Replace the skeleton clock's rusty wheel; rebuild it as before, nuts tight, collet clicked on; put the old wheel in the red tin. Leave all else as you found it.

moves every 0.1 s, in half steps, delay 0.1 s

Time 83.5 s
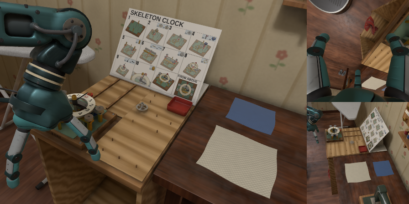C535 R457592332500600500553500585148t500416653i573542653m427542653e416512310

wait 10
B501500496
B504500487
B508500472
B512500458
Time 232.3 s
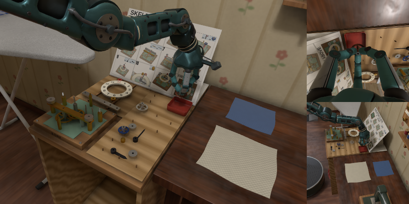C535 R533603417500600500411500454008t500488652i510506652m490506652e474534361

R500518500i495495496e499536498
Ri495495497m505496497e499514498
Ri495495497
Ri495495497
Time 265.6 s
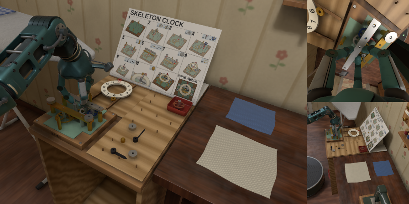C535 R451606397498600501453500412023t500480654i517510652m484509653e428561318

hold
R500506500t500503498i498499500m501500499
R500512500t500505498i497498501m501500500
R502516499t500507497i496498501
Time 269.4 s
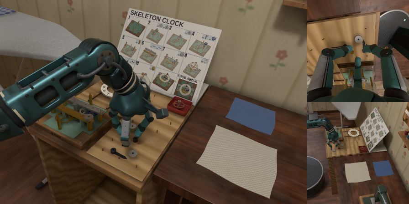C535 R495609361499600500407499462034t500475652i522513653m478513652e430561311

R505518497
hold
hold
R500500500
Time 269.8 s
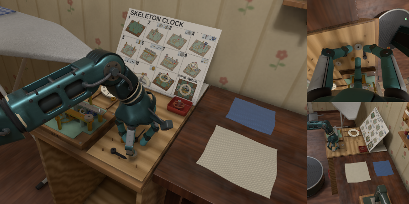C535 R496612360500600500406500465034t500475652i522513653m478513652e430561311

hold
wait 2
R500510500500504500500
R499520498500508500500
R499530498500510500500
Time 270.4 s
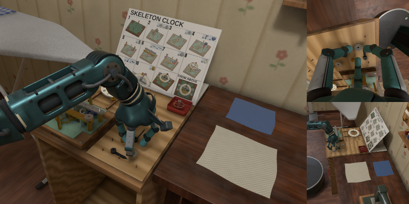C535 R496614360500600500406500467034t500475652i522513653m478513652e430561311

R500536500500508500500
R500532500500506500500
R500522500
R500510500
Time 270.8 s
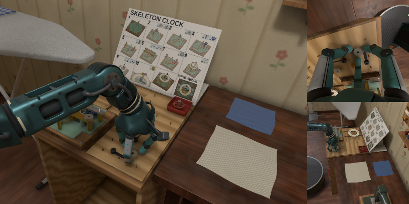C535 R496620360500600500404500471034t500475652i522513653m478513652e430561311

R498504501
hold
hold
Rt500503500i497499500m502499500
Rt500505500i496497500m504497500
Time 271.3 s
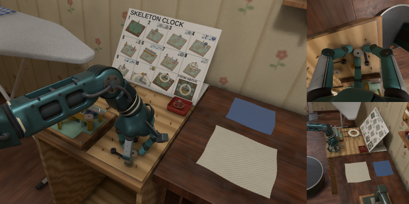C535 R496620360500600500404500471033t500476652i521512653m478513652e430561311

Rt500505500
Rt500505500i495497500m504497500
Rt500505500i495497500m505497500
Rt500505500
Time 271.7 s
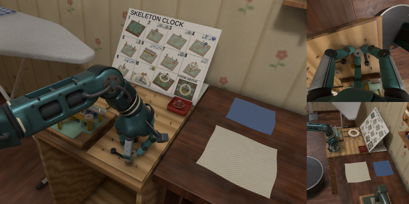C535 R496620360500600500404500471022t500481653i517510653m483510653e430561311

Rt500501500i499499500m501499500
Rt500504498i494496497m506497497
Rt500509495i488493493m511494493
Rt500512494i485491491m514492492
hold
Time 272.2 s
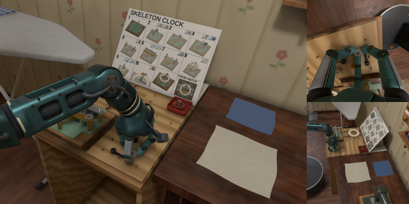C535 R496620360500600500404500471019t500483652i516509653m484509652e430561311

Rt500510495
hold
hold
R500496500
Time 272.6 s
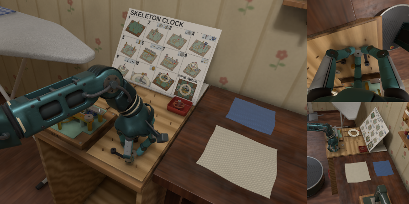C535 R496620360500600500404500471019t500483652i515509652m484509652e429561311

R500484500e500484500
R500466500e500466500
R500452500e500454500
R500444500e500454500
